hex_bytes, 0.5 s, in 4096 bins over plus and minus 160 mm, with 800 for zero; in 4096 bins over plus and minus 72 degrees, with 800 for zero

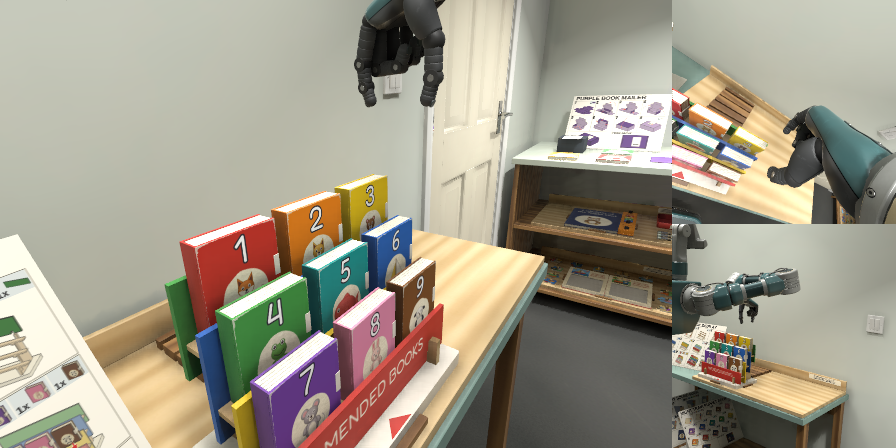R 69 10 451, 0 100 2, -75 -1 66, 40, tips 15 9 124, 15 84 125, 6 44 74, -10 40 66, -21 39 60. Base. Camera 373, -2 34 94, 100 5 0

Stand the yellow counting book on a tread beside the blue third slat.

done
